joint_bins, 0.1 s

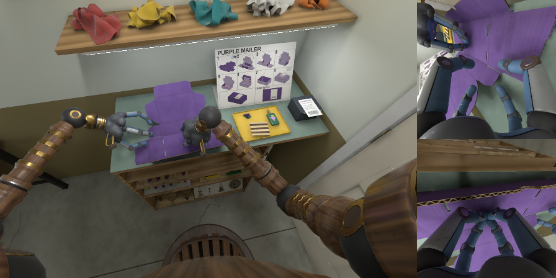R joints 43 21 -77 115 23 -92 -8, 604 19 878, 31 30 -90, 54 72 43, 1, tips 0 -8 174, 11 3 176, -1 13 177, -12 2 177. L joints 74 54 -95 94 102 -67 -24, 637 225 916, 8 -79 -61, -78 33 -52, 80, tips 0 49 179, 50 0 179, 0 -50 179, -50 0 178. Torso joints 413. Base. Head -7 57. Camera 100 -6 1644, 54 -7 -84, -13 -99 0

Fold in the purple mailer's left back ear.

128 128 128 128 128 128 128 0 128 128 128 129 128 128 128 129 128 127 128 128 126 127 128 130 125 130 132 104 128 128 128 128 128 128 128 128 128 128 128 128 128 128 128 128 128 128
